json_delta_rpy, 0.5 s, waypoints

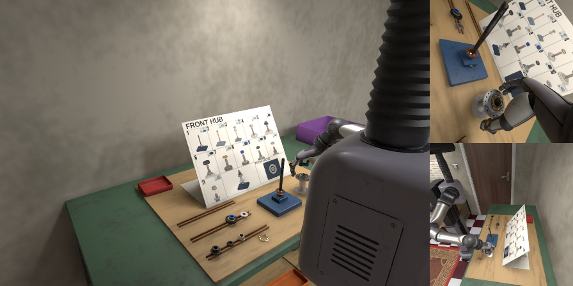R 377 -485 83, -8 -2 -100, 96 27 -8, 67, tips 13 0 104, 20 80 105, 5 79 105, -8 34 54. Base. Camera -15 343 549, 67 -65 -37, -70 -72 -1

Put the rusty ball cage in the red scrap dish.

{"arm": {"position": {"x": 15.9, "y": 119.5, "z": 135.3}, "rotation": {"roll": 1.0, "pitch": -4.5, "yaw": -33.5}, "thumb": {"thumb_x": -1.0, "thumb_y": -0.2, "thumb_z": 0.0}, "index": {"index_x": 0.1, "index_y": -0.7, "index_z": 0.0}, "middle": {"middle_x": -0.1, "middle_y": 0.3, "middle_z": 0.0}, "ring": {"ring_x": 0.0, "ring_y": -0.1, "ring_z": 0.3}}, "base": {"forward": 0.1, "left": -0.1, "turn_left": 0.0}}
